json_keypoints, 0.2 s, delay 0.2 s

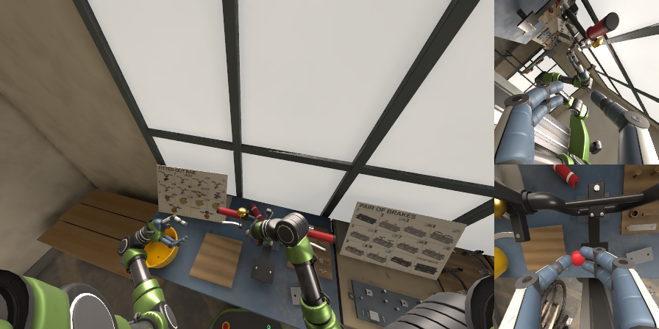R 385 -41 1031, 16 6 -98, -24 -97 -10, 11, tips 0 -15 145, 12 13 146, -12 14 146. L 404 260 1052, -8 -99 9, 73 0 69, 40, tips 0 29 146, 12 -28 147, -12 -28 146. Base. Camera 120 4 1703, 72 0 -70, 1 -100 0
{"right": {"points": [365.6, -48.6, 1148.9, 389.0, -25.9, 1032.3, 381.6, -56.3, 1029.2], "thumb": [0.0, -15.0, 145.0], "index": [11.5, 13.3, 146.4], "middle": [-11.5, 13.8, 146.3]}, "left": {"points": [413.9, 379.5, 1040.7, 425.5, 260.4, 1072.0, 382.2, 260.4, 1031.1], "thumb": [0.0, 28.9, 145.5], "index": [11.5, -27.7, 146.5], "middle": [-11.5, -27.6, 146.4]}, "base": [0.0, 0.0, 0.000]}

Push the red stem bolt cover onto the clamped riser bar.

{"right": {"points": [362.1, -50.3, 1150.1, 384.5, -32.9, 1033.0, 379.8, -52.2, 1031.0], "thumb": [0.0, -5.3, 141.2], "index": [11.5, 5.3, 143.4], "middle": [-11.5, 7.8, 144.4]}, "left": {"points": [410.5, 377.9, 1042.5, 422.4, 258.9, 1073.9, 378.7, 258.8, 1032.5], "thumb": [0.0, 28.8, 145.5], "index": [11.5, -27.8, 146.4], "middle": [-11.5, -27.1, 146.3]}, "base": [18.4, 8.1, -0.008]}
